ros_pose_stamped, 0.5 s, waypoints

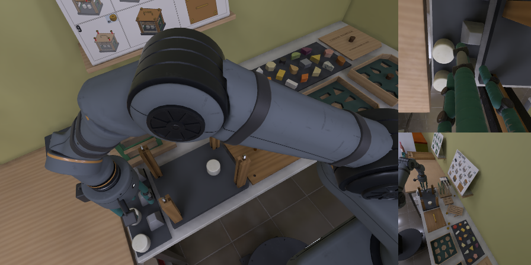R 439 391 87, -1 -1 -100, 77 -64 0, 51. Base. Camera 192 273 670, 53 -19 -82, -46 -89 -9
pose: {position: {x: 0.4390, y: 0.3914, z: 0.0870}, orientation: {x: 0.906, y: 0.423, z: -0.007, w: 0.004}}
gripper: {position: 0.0506}
base: {forward: 0.0000, left: 0.0000, turn_left: 0.000}

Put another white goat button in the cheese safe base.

pose: {position: {x: 0.4370, y: 0.4267, z: 0.0830}, orientation: {x: 0.906, y: 0.423, z: -0.003, w: 0.002}}
